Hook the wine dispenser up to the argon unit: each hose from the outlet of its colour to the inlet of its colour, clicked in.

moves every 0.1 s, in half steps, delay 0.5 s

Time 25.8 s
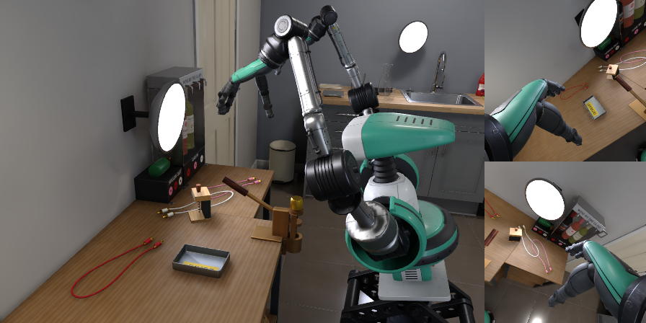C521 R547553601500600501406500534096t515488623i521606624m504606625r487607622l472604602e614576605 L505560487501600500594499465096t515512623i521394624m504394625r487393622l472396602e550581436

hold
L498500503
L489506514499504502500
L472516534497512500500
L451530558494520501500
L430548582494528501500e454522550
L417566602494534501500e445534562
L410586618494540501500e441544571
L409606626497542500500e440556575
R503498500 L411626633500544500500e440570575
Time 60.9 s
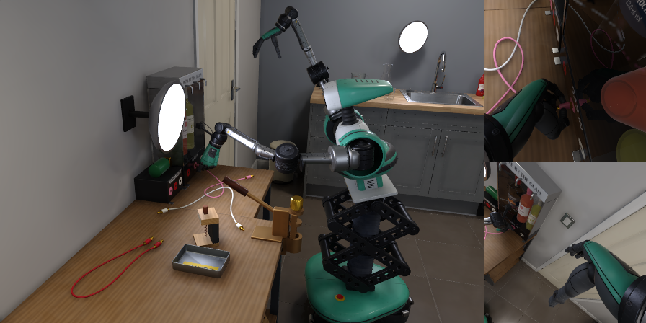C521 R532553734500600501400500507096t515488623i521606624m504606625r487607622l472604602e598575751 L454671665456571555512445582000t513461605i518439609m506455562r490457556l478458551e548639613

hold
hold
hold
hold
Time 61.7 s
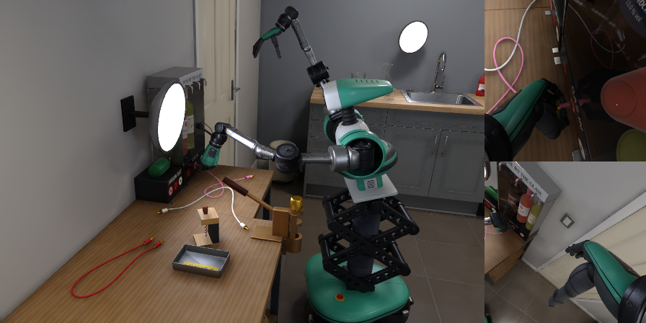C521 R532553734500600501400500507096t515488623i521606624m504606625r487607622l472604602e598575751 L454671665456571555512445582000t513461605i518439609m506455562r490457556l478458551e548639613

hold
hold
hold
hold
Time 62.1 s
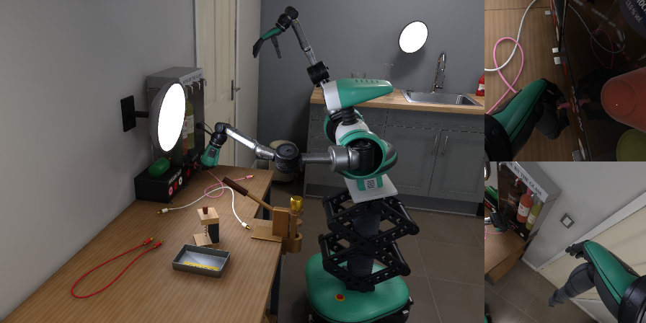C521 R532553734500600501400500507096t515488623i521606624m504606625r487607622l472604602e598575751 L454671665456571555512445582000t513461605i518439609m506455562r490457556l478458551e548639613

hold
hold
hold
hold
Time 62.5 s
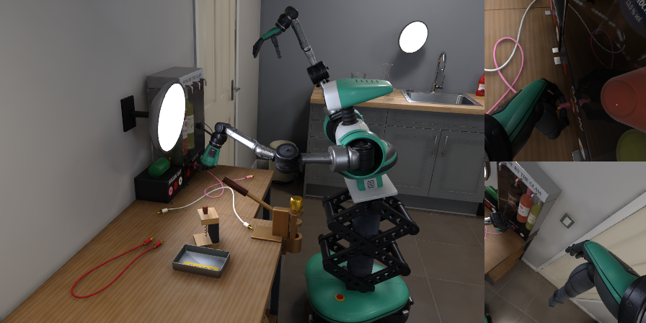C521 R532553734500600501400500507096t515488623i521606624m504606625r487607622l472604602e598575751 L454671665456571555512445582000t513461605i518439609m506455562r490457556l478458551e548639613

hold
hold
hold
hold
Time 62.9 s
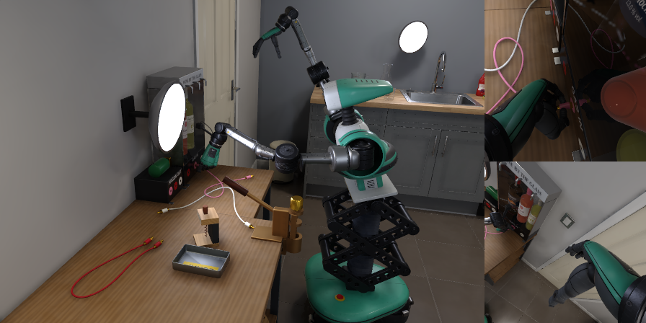C521 R532553734500600501400500507096t515488623i521606624m504606625r487607622l472604602e598575751 L454671665456571555512445582000t513461605i518439609m506455562r490457556l478458551e548639613

hold
hold
hold
hold
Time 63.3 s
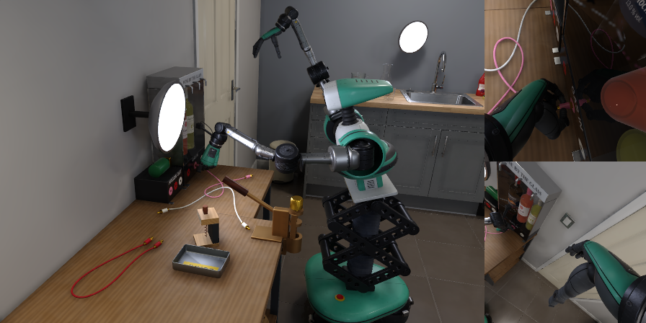C521 R532553734500600501400500507096t515488623i521606624m504606625r487607622l472604602e598575751 L454671665456571555512445582000t513461605i518439609m506455562r490457556l478458551e548639613

hold
hold
Ri499500500m500491500r500498500
Ri497500500m500470494r500475500l501490505
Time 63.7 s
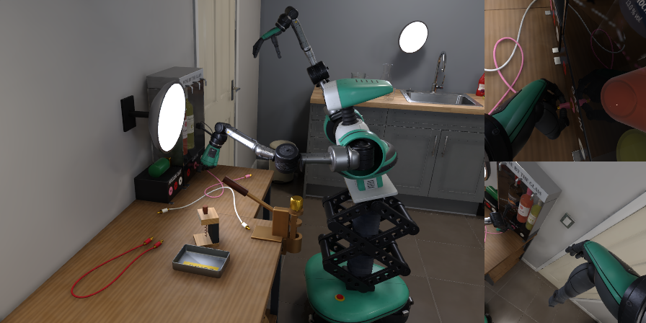C521 R532553734500600501400500507096t515488623i521606624m504606625r487607622l472604602e598575751 L454671665456571555512445582000t513461605i518439609m506455562r490457556l478458551e548639613

Ri495500500m501448474r501445484l504460505
Ri495500500m502451454r502442458l507438483
Rm502472458r502465448l506450456
Rm501492477r501489468l503478457
Rl500499478
Rm500500498r501500498l500501494
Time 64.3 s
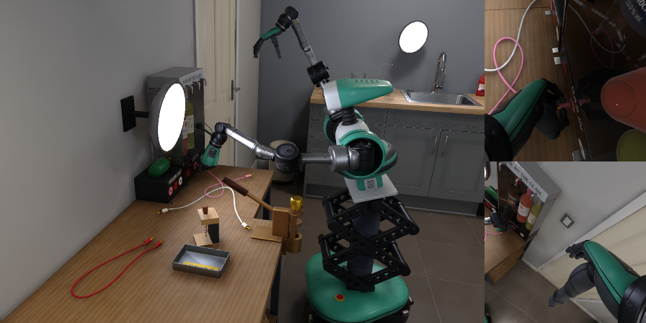C521 R532553734500600501400500507091t515488623i519606624m504583622r487589622l473597606e598575751 L454671665456571555512445582000t513461605i518439609m506455562r490457556l478458551e548639613

Rr501500498l501500498
Rr500500498l501500498
Rr500500498 L501498498500500500500
Rr500500498l500500498
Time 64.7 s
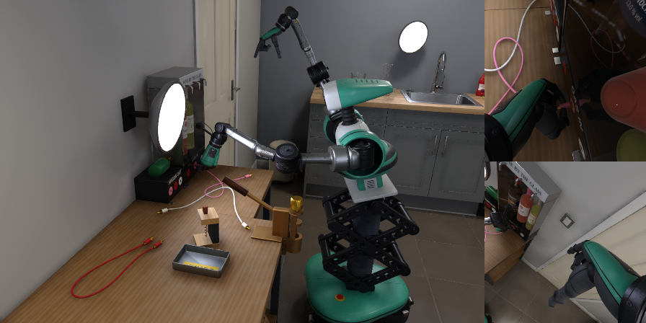C521 R532553734500600501400500507072t515488623i515605624m506544575r490540571l479538565e598575751 L454671665456571555512445582000t513461605i518439609m506455562r490457556l478458551e548639613

Rr500500498
Rl500500499
L501498498500500500500
hold
hold
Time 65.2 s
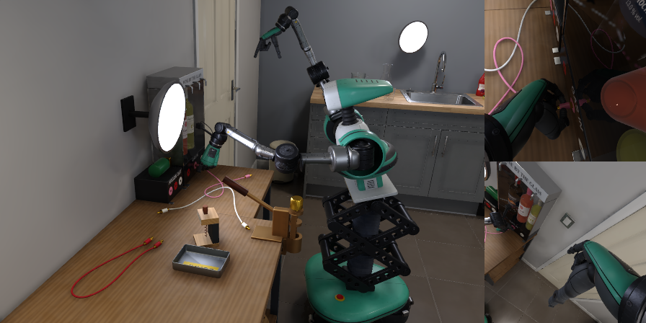C521 R532553734500600501400500507072t515488623i515605624m506544574r490540568l479539561e598575751 L454671665456571555512445582000t513461605i518439609m506455562r490457556l478458551e548639613

hold
Lt509474479i507530476
Lt508479485i506527480m500500502r500501502l500501501
Lt506493495i502513492m500501506r500503503l501502503
Lt505508501i500498498m500503508r500502508l501502504
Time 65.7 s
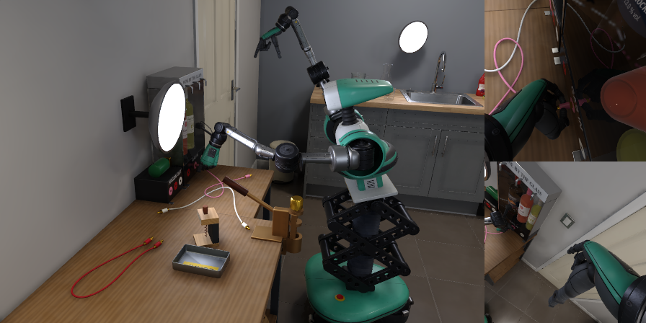C521 R532553734500600501400500507072t515488623i515605624m506544574r490540567l479539560e598575751 L454671665457572555512445582000t513461605i518439609m506455562r490457556l478458551e548639614

L502498501t504511502i499494499m500501508r500501505l501502507
Lt503512503i499493499m500501504r500500505
Lt500506500i499494500m500500502r500500504
Lt500501499i500499500m500499502r500500505
Lr500500505l500500501
L502494491507498500500t500499500r500499505
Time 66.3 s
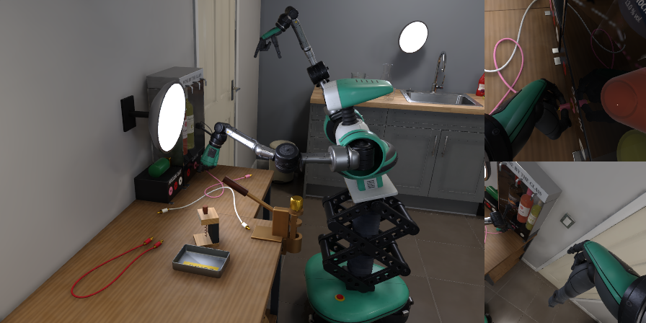C521 R532553734500600501400500507072t515488623i515605624m506544574r490540567l479539560e598575751 L454671665456571555512445582005t517468606i518437607m506458571r490460561l479461556e548639614

L503482482518498499500
L506464469532500494500
L509444462542500492500r500499500
L514418455536500492500r500500498
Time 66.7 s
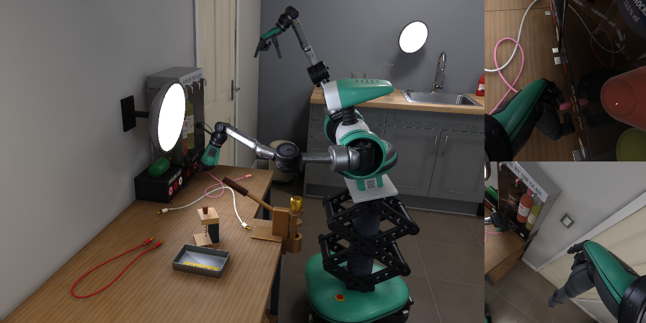C521 R532553734500600501400500507072t515488623i515605624m506544574r490540567l479539560e598575751 L454671665456572555512445582013t518473606i517433607m506457574r490461566l479461559e548639614

L516398457525500494500
L519378459512502497500r500500498
L520372460r500500498e504436485
L523370460e504428491
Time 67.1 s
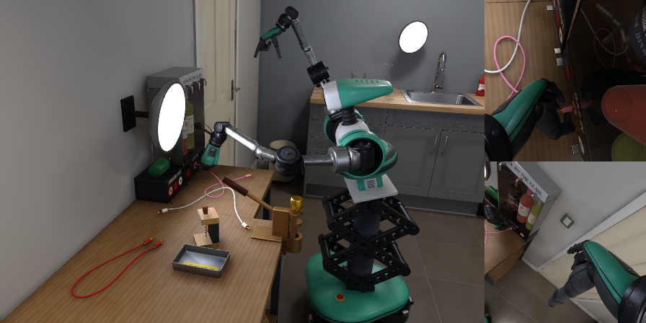C521 R532553734500600501400500507072t515488623i515605624m506544574r490540567l479539560e598575751 L455664660458561567509429570012t518472607i517434607m506457574r490460570l479461560e548641604

L522376459e507428500
L517400468e508440506
L513428480
L506464489
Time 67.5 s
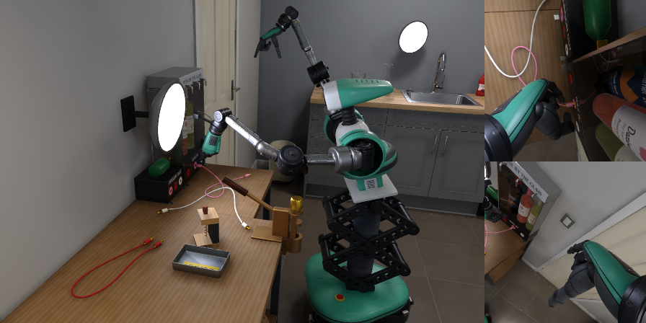C521 R532553734500600501400500507072t515488623i515605624m506544574r490540567l479539560e598575751 L459641652460554574508422562012t518472607i517434607m506457574r490459567l479461560e549632599

hold
hold
L502500501
hold
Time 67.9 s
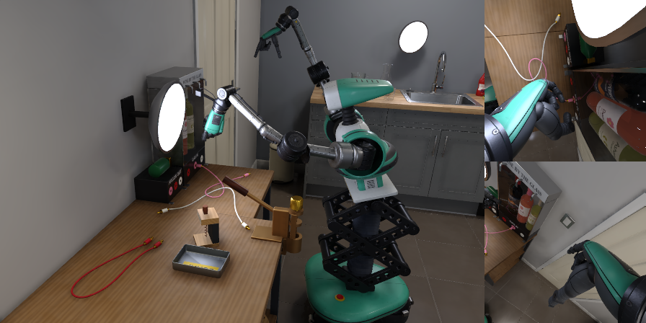C521 R532553734500600501400500507072t515488623i515605624m506544574r490540567l479539560e598575751 L462621645460554574507422562012t518472607i517434607m506457574r490460566l479461560e550620599

hold
hold
hold
R497504500500502500500
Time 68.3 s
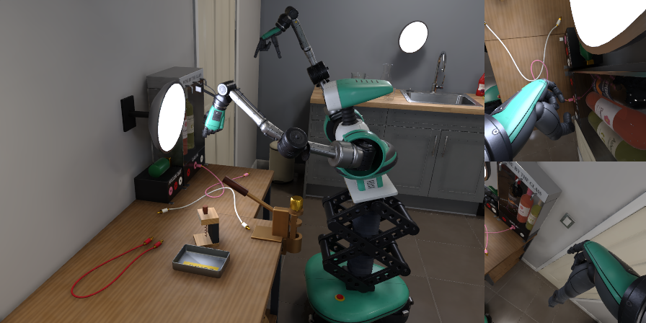C521 R532553734500600501400500507072t515488623i515605624m506544574r490540567l479539560e598575751 L462619645460554574507422562012t518472607i517434607m506457574r490460566l479461560e550619599

R487516500497510498500
R473534499496522495500
R457552500495532494500
R446570499492540494500e470530520
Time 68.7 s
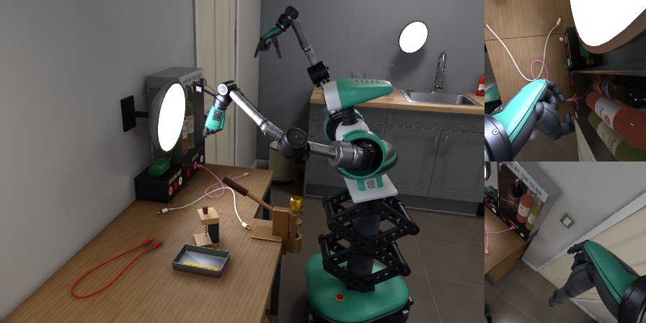C521 R532553734500600501400500507072t515488623i515605624m506544574r490540567l479539560e598575751 L463619645460554574507422562012t518472607i517434607m506457574r490460566l479461560e550619599

R439586501491548496500e463538525
R434600500494554498500e462544526
R434612500494558501500e464546528
R438618498494560505500e465552529
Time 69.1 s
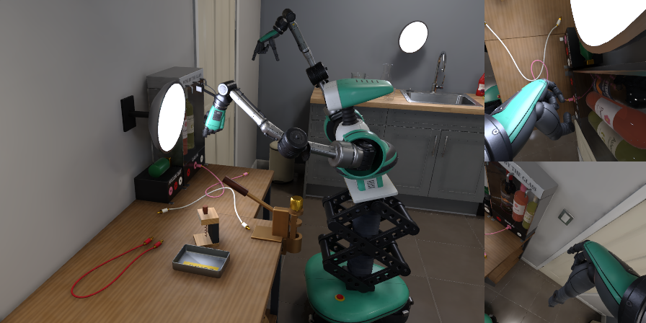C521 R527560734502600498402503520072t515488623i515605624m506544574r490540567l479539560e596578753 L463619645460554574508422562012t518472607i517434607m506457574r490460566l479461560e550619599

R444622500494560511500e468554529
R453622499495556514500e471556528
R461616498496550515500e476554525
R472604497495542516500e479548521
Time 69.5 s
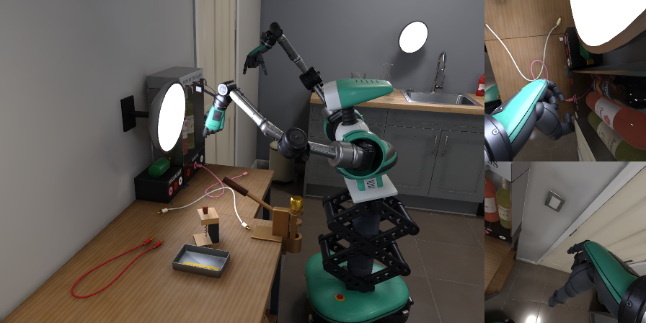C521 R514579734502600492416506554072t515488623i515605624m506544574r490540567l479539560e588586758 L462619645460554574507422562012t518472607i517434607m506457574r490460566l479461560e550619599

R481592495495536516500e485542519
R488572496496528515500e491534516
R492556497497522510500e493526510
R497534498497514508500e497516508
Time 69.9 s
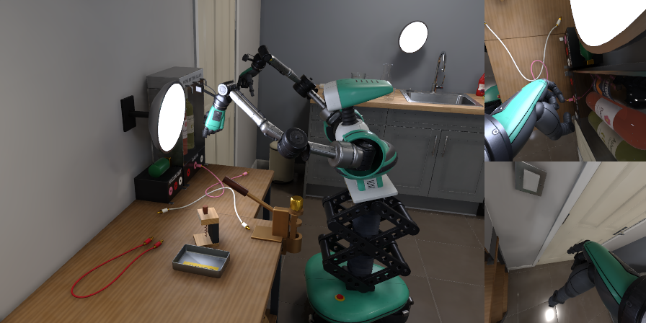C521 R503604734490599489442503582072t515488623i515605624m506544574r490540567l479539560e582597764 L462619645460554574507422562012t518472607i517434607m506457574r490460566l479461560e550619599

R498516499e498508503
Re499504502
hold
hold
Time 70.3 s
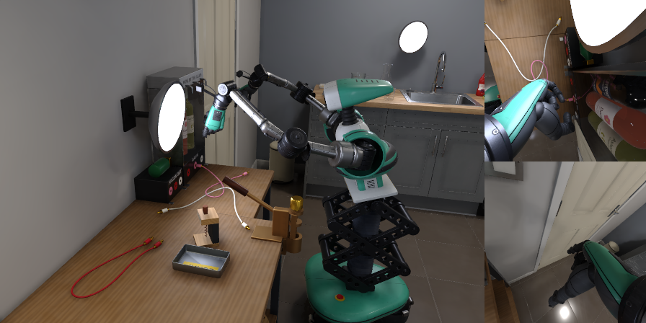C521 R500620733477597490461500592072t515488623i515605624m506544574r490540567l479539560e580605767 L463619645460554574507422562012t518472607i517434607m506457574r490460566l479461560e550619599

hold
hold
hold
B501503505
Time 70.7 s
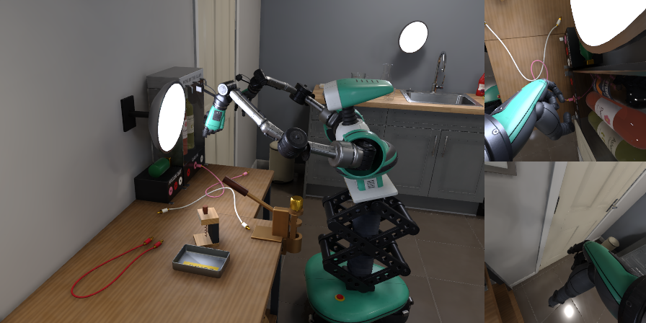C521 R500622733475596490463500593072t515488623i515605624m506544574r490540567l479539560e580606768 L463619645460554574507422562012t518472607i517434607m506457574r490460566l479461560e550619599

B503508515
B506516529
R499498492 B509524542
B512532555
B514538565
B515542572
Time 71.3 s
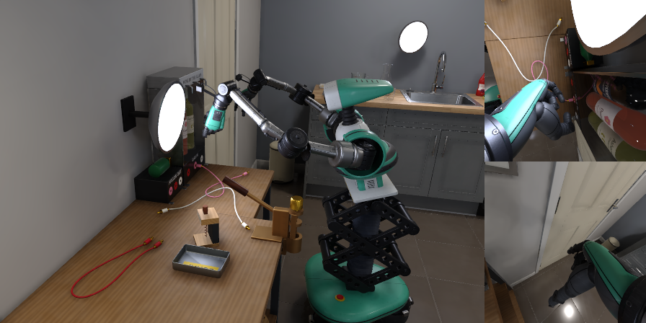C521 R498622730476596489462501592072t515488623i515605624m506544574r490540567l479539560e578606766 L463618641459554573507422562012t518472607i517434607m506457574r490460566l479461560e551619597

B515545577
B515546580
B515546580
B515544577
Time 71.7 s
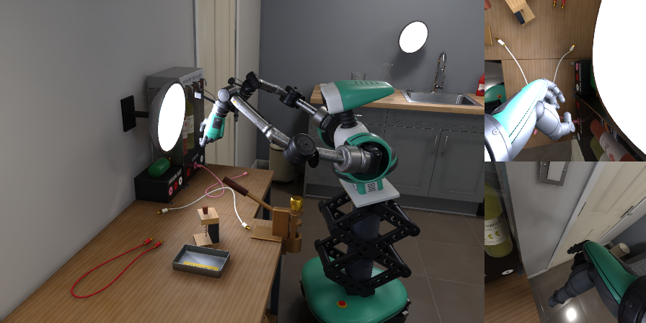C521 R485622695478596486449501586072t515488623i515605624m506544574r490540567l479539560e559606743 L463619602448554566497422562012t518472607i517434607m506457574r490460566l479461560e557619571

B514541572
B512536564
B511530553
B509523541
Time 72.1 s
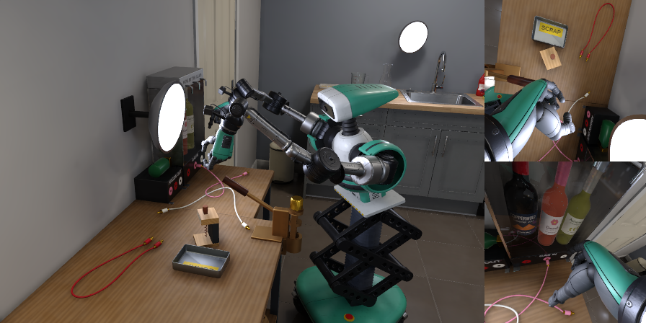C521 R476622640481597482431501572072t515488623i515605624m506544574r490540567l479539560e537606703 L474619544435554553484422560012t518472607i517434607m506457574r490460566l479461560e573619535

B506516528
B503508514
hold
hold
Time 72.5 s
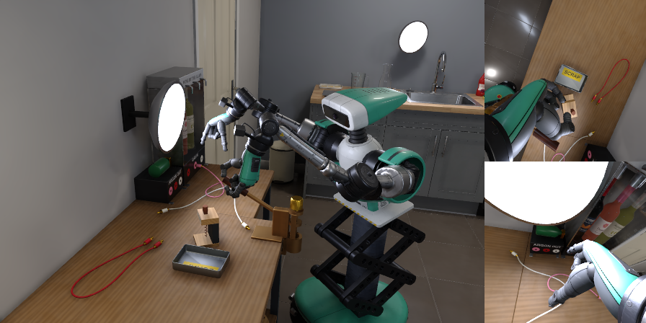C521 R478622593485597479419500558072t515488623i515605624m506544574r490540567l479539560e526606667 L494619499426554541473421556012t518472607i517434607m506457574r490460566l479461560e592619509

hold
hold
hold
hold
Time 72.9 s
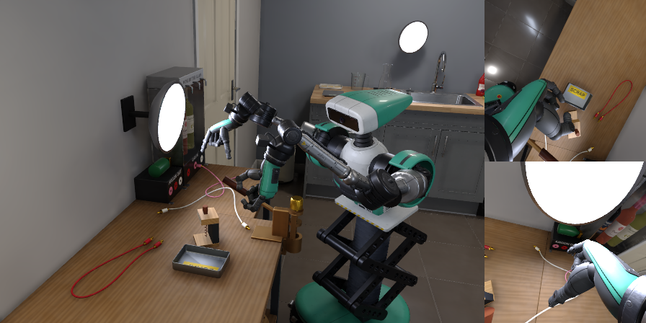C521 R480622580486597478416500554072t515488623i515605624m506544574r490540567l479539560e524606656 L501619487424554537470421554012t518472607i517434607m506457574r490460566l479461560e599619502

hold
hold
hold
hold
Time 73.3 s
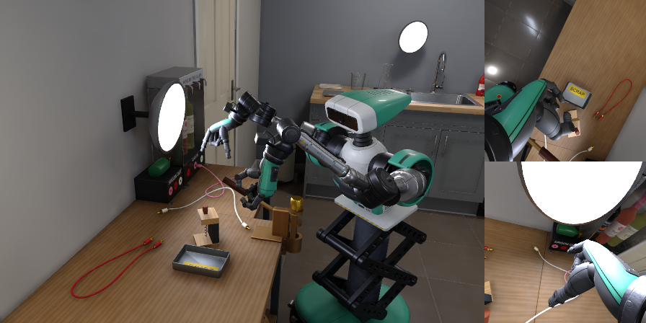C521 R479622581486596478416500554072t515488623i515605624m506544574r490540567l479539560e524606656 L501619488424554537470422554012t518472607i517434607m506457574r490460566l479461560e599619502

hold
hold
hold
hold
hold
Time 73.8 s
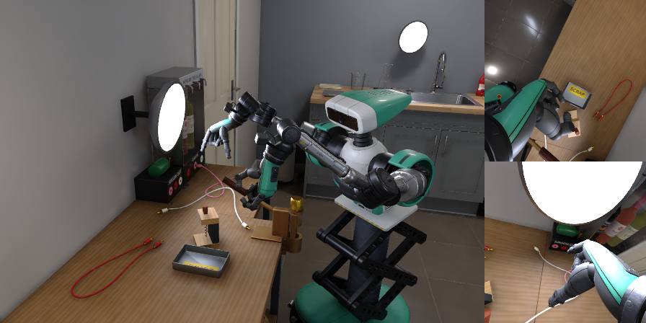C521 R479622581486596478416501554072t515488623i515605624m506544574r490540567l479539560e524606656 L501619488424554537470422554012t518472607i517434607m506457574r490460566l479461560e598619502

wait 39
R488512496500502500500t500502501i500494502e501496496
R471528488499506502500t500507502i500487502e502494491
R447554477498512503500t500512501i500484498e493508472
R429574468498516503500t500513500i500489495e489522459
R417590464498518503500t500509500i500491488
R412590460498518503500i501489485
R412590460496518505500t500502496i501489488
R412590463496518505500t500507491i501490495
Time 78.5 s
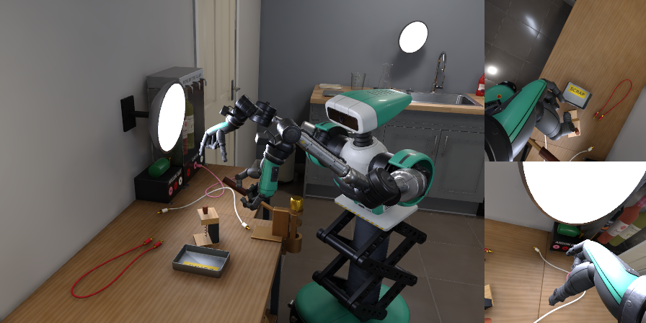C521 R474627579484596477418500558058t515494625i515591625m506544574r490540567l479539560e524606654 L501619488424554537470422554012t518472607i517434607m506457574r490460566l479461560e599619502

R416588471498518506500t500512483i501491499
R424584485498514506500t501511485i501495500
R437572510498510506500t501509491i501495500
R450560532t501509497
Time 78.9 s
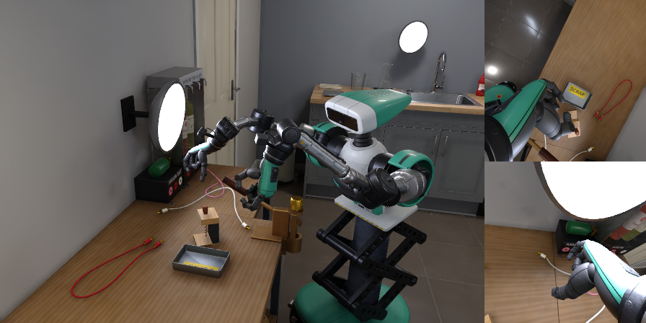C521 R456646571481596478426501567041t515504624i516576609m506544574r490540567l479539560e521613640 L501619488424554536470422554012t518472607i517434607m506457574r490460566l479461560e598619502

R466542537499502502500i500499500
R480528530t500506498i501493497m500500499r500501498l500501499
R492512517t500499500i500500499m500499500r500501499l500501500
Rt501502500i500501500m500500501
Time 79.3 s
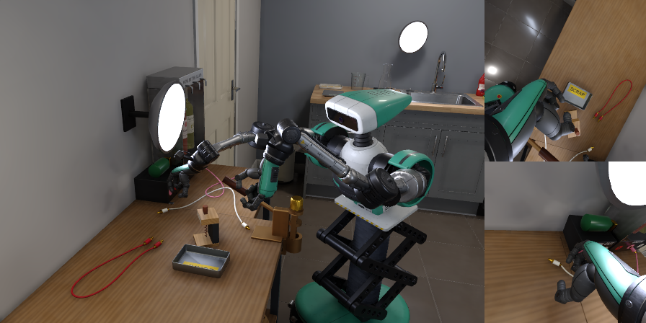C521 R440663567476595479433500574023t516518607i517568608m506544574r490540567l479539560e522622626 L501619487424554536470422554012t518472607i517434607m506457574r490460566l479461560e598619502

Rt501505499i501496499m500500499l500500499
Rt501515495i502486494m500500497r500500497l500500497
R500500500t500501500i499500500m500500501r500500501l500499500
R494512501t500496502i499508503m500500502r500500501l500500501
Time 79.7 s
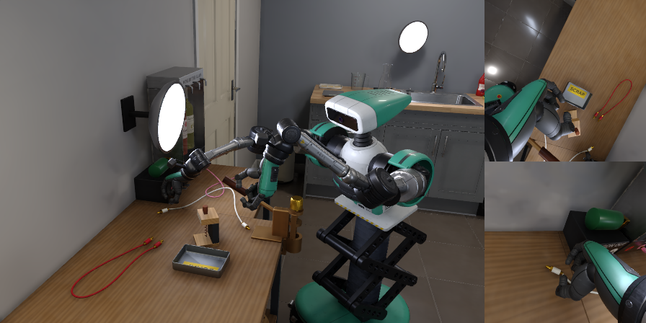C521 R435670574476595479434500575013t517525606i518563606m506543574r490540565l479539559e521626629 L501619488424554537470422554012t518472607i517434607m506457574r490460566l479461560e598619502

R489526502
R484540501
R481546498
R486542499
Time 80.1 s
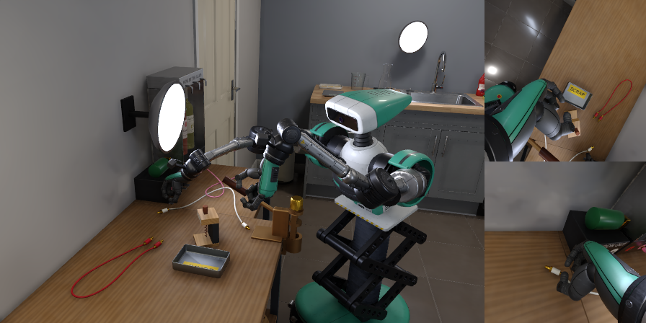C521 R435670574475595479434500575001t518534603i519557604m506543572r490540564l479539558e521626629 L501619488424554537470422554012t518472607i517434607m506457574r490460566l479461560e598619502

R492532497
R498518499
R501512498
hold
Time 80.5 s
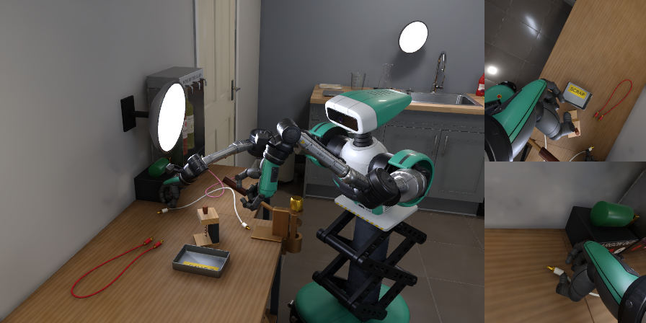C521 R432677574476595479434500575012t518528606i518566608m506543574r490541566l478539559e521630626 L501619488424554537470422554012t518472607i517434607m506457574r490460566l479461560e598619502

Ri499500500
Rt499499501
hold
Rt499502501i500498500
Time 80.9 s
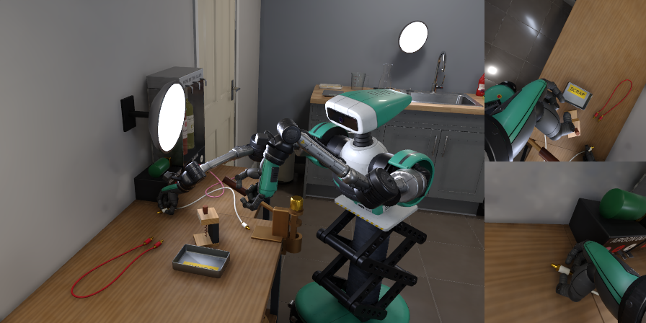C521 R431681573475595479434500575012t518528606i518566608m506543574r490541566l478539559e522632624 L501618488424554537470422554012t518472607i517434607m506457574r490460566l479461560e598619502

Rt500504501i501496501
hold
Ri500495500
Rt499502500i500495500
Rt499502500i500495500
Rt499503500i500495500
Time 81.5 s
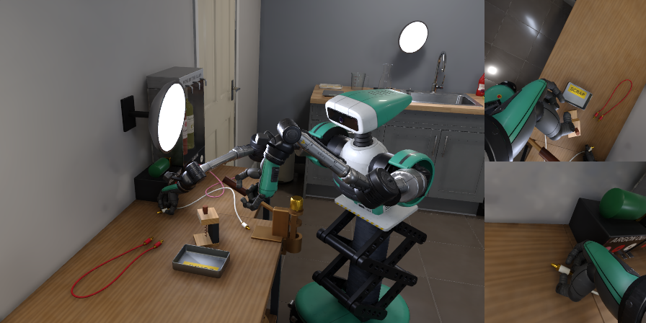C521 R431681573475595479434500575010t518529606i517565607m506543574r490541566l478539559e522632624 L501619488424554537470422554012t518472607i517434607m506457574r490460566l479461560e598619502

Rt499499500i500499500
Rt501510495i502490494m500500498r500500499l501500499
Rt502521487i504481486m500500497r500500497l500500497
Rt504528481i506476480m500500497l501500497
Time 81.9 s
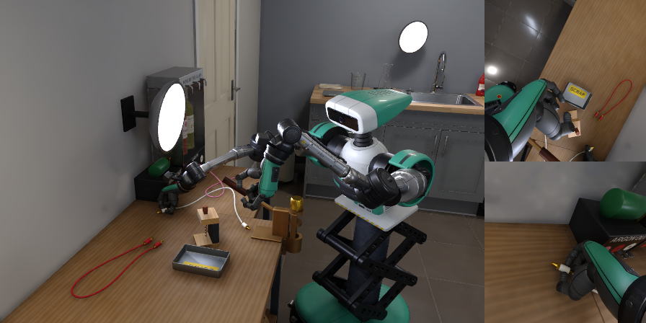C521 R431681573475595479434500575004t518532606i518560608m506543574r490541566l478539559e522632624 L501619488424554537470422554012t518472607i517434607m506457574r490460566l479461560e598619502

R499500502t504526483i506476482m500500497r500500497
R499492502t504526483i506475482m500500497r500500497l501501498
R504476501i506475482m500500497l500500498
R511462498t503523485i505477484m500500497r500500497l500500498
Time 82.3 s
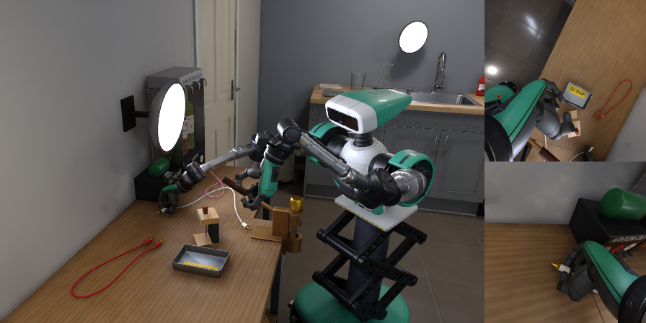C521 R431681573475595479434500575001t518534605i519557606m506543573r490541565l479539559e522632624 L501619488424554537470422554012t518472607i517434607m506457574r490460566l479461560e598619502

R533458500t502519488i504480487m500500497l500500498
R556464500498502499500t501515492i503483491m500500497r500501497l500501498
R573474510498506499500t501512493i502485492m500500497l500501498
R580484523500514500500t502516491i503482489m500500497r500501497l500501498
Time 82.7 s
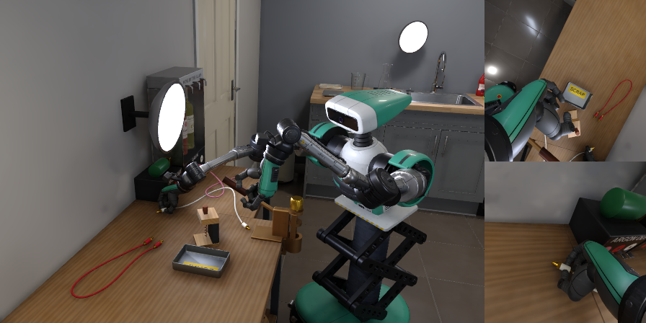C521 R431681573476595479434500575000t518536605i519558606m506543569r490540561l479540555e522631624 L501619488424554537470422554012t518472607i517434607m506457574r490460566l479461560e598619502

R575492547501524498500t503519488i503480486m500501498r499501498
R566494565500532497500t504522486i504478484l500501499
R555496580497536498500t504525483i505476481m500501499r499502499
R547498581494540498500t504527481i506475479
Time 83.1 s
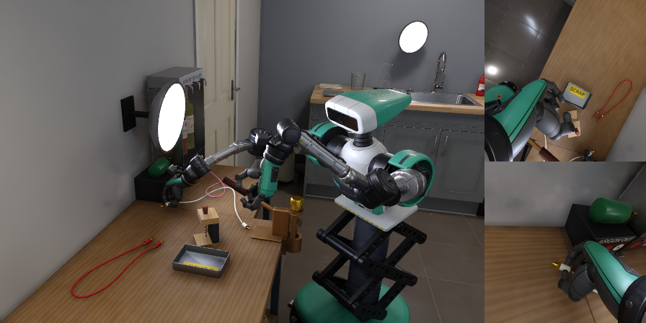C521 R439673573475594478435500576000t518536605i519558608m506544565r491541558l479541553e520626634 L501619488424554537470422554012t518472607i517434607m506457574r490460566l479461560e599619502

R531502574484542498500r500501500
R517504563473542499500t505526481
R506506558463542499500
R502506554460544500500
